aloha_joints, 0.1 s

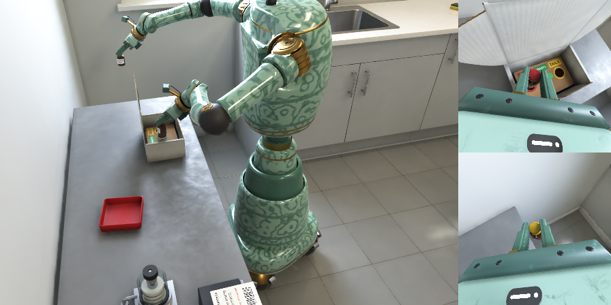R joints 77 68 -80 82 65 -48 -124, 632 -517 995, 72 -18 -67, -23 -97 0, 22. L joints 74 29 -99 117 37 -77 -81, 476 9 916, 65 -35 -67, -48 -88 -1, 22. Torso joints 347. Base. Camera 474 1347 1705, -16 -80 -58, -98 19 0
[1.287, 0.500, -1.735, 2.041, 0.649, -1.339, -1.412, 0.20, 1.350, 1.183, -1.403, 1.428, 1.131, -0.832, -2.156, 0.20, 0.347, 0.000, 0.000, 0.000]

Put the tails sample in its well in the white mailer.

[1.225, 0.481, -1.763, 1.977, 0.549, -1.286, -1.406, 0.17, 1.350, 1.184, -1.403, 1.429, 1.130, -0.832, -2.155, 0.00, 0.347, 0.000, 0.000, 0.000]
